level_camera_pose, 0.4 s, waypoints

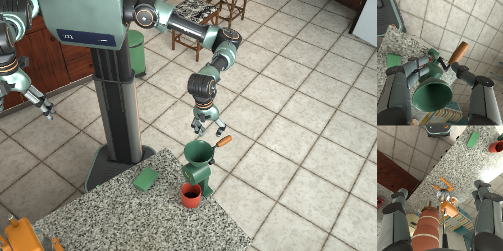R -430 727 694, 0 100 0, 99 0 -12, 126, tips 0 -75 146, 12 74 147, -12 74 147. L 116 976 844, 20 98 2, 92 -18 -35, 44, tips 0 31 145, 12 -30 147, -12 -30 147. Camera 2170, 3 74 67, 100 -4 0
R392682424500600500599500488126t500500500i500500500m500500500 L529744461520598502592482465044t500500500i500500500m500500500

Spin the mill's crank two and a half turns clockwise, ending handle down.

L544743460512599509573497432044
